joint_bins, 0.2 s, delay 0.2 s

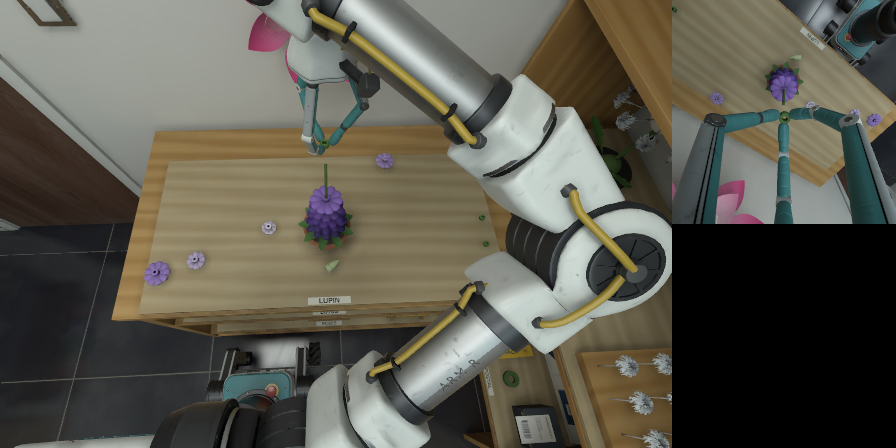R joints 144 51 -96 104 126 -110 -37, 504 -254 1169, 0 0 -100, -10 100 0, 12, tips 0 -13 199, 12 7 199, -9 5 199. Torso joints 244. Base. Camera 169 -247 1587, 40 -4 -91, -5 -100 2

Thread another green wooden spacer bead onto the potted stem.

126 130 127 132 126 131 129 0 128 128 128 129 127 128 129 130 129 128 128 128 128
